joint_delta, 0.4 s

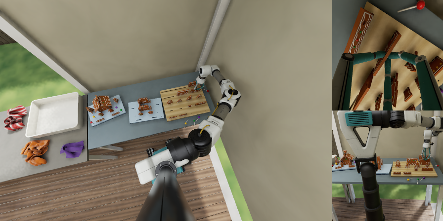R joints 61 66 -81 53 -89 69 -4, 516 -596 67, 0 0 -100, -98 18 0, 2, tips 0 -11 199, 3 3 199, -5 4 198. Torso joints 525. Base. Camera 27 -36 1185, 33 -14 -93, -40 -92 -1

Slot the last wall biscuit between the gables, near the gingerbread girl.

R538530509546484547520520t500520493i477485487m523486488 B500500500
